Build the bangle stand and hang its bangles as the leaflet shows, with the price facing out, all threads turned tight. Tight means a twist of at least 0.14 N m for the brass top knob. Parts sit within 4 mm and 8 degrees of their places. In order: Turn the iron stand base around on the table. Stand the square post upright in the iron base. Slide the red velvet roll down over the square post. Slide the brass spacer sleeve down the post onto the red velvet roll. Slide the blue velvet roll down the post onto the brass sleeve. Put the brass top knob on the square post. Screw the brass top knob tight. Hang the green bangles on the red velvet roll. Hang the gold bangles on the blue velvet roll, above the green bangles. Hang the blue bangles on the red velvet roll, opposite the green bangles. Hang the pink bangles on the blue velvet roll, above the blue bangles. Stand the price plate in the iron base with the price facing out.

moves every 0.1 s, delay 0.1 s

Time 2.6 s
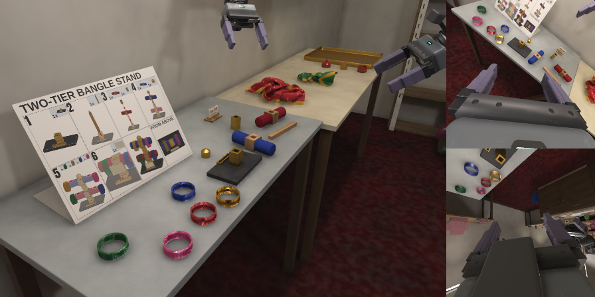C529 R520551489522571434593504535094e536508599 L600559448419558512504485599094e725504464

R495513484518514494500e481490467
R494513484517514495500e482488465
R496513484517514496493e481485464
R495512484517515497500e482483462
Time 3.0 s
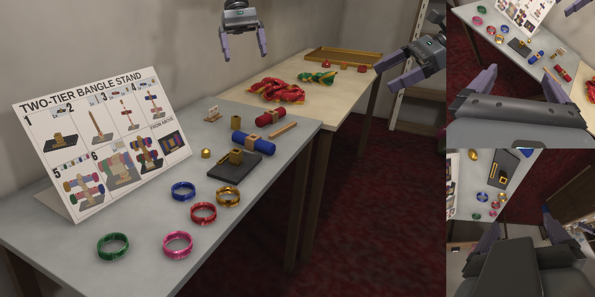C529 R518557482517585451598488514094e527503583 L600559448419558512504485599094e725504464

R495512485517516498486e486482459
R496512485516517499500e489480457
R496512484516517500492e493479454
R495512484516516500500e497478451
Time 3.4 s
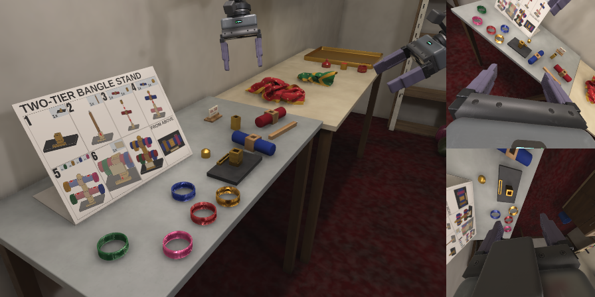C529 R516562475509595471598486485074e522494564 L600559448419558512504485599094e725504464

R495511484515516501493e504480449
R494511485514516502500
R496511485513515503493
R497509486510511503500
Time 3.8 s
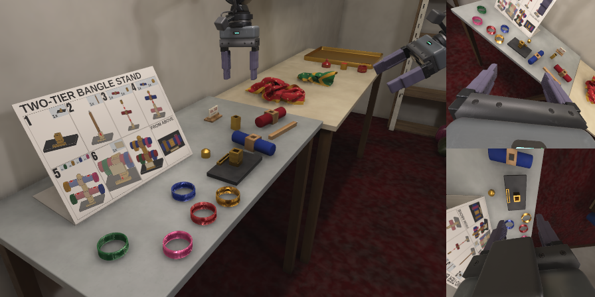C529 R514568468503600491591494459059e527486541 L600559448419558512504485599094e725504464

R497507488506507502500
R497505493503504501500
R499503496501502501500
hold
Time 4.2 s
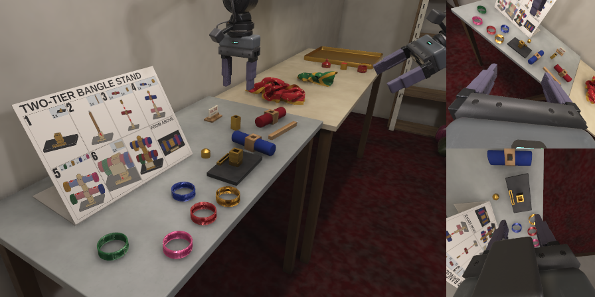C529 R513570463500600500586500450058e532482531 L600559448419558512504485599094e725504464

R500501500
hold
hold
hold
R500503500e501502498 L500503500e500503500
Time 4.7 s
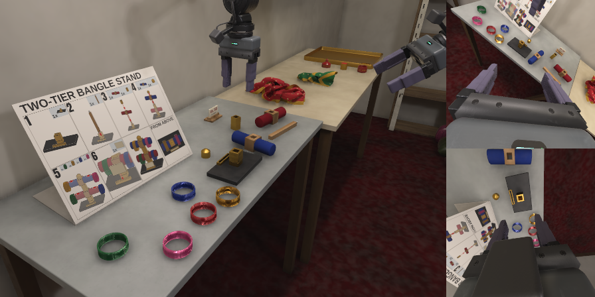C529 R513571463500600500586500450058e532482531 L600559448419558512504485599094e725504464

R500509500e501508498 L500509500e500509500
R500515500e500515499 L500515500e500515500
R500520500e501519499 L500520500e500519500
R500524500e502520498 L500524500e499521501
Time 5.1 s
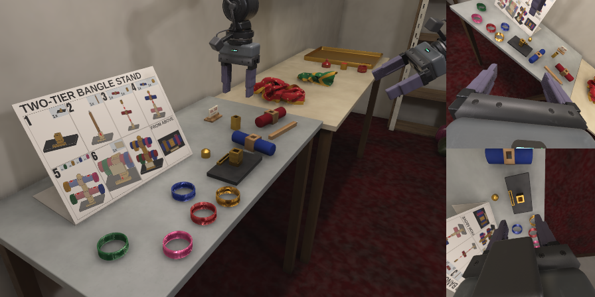C529 R512577463500600500586500449058e533488531 L600566448419558512504485599094e725510464

R501523500e502520498 L500524500e499521501
R500520500e501520499 L500521501e500520500
R499519500e500520500 L500519500e500520500
R500518501e500519500 L500518500e501519500
